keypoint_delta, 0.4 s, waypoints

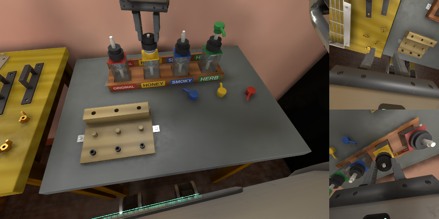R -46 239 413, 0 100 0, -99 0 12, 35. L -356 139 173, 0 100 0, 97 0 22, 45. Base. Head -11 56. Camera 1211, 0 83 56, 100 0 0

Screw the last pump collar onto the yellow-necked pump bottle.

R499508500494500500506500499
